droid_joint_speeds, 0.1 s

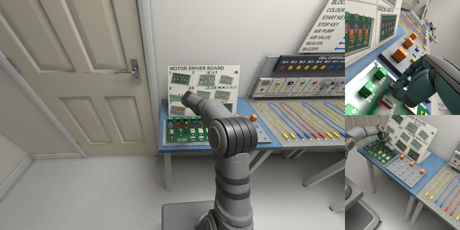R joints 0 27 8 88 -47 77 116, 517 -76 35, 3 -10 -99, -3 -99 10, 0, tips 16 32 91, 16 45 91, 6 37 53. Torso joints 370. Base. Camera 23 154 549, 74 -5 -67, -6 -100 0

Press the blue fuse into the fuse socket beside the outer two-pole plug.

[0.10, -0.29, 0.04, 0.40, -0.05, -0.50, -0.07, 1.00, 0.000, 0.000, 0.000, 0.000, 0.000, 0.000, 0.000, 0.000, 0.000, 0.000, 0.000, 0.000, 0.00]
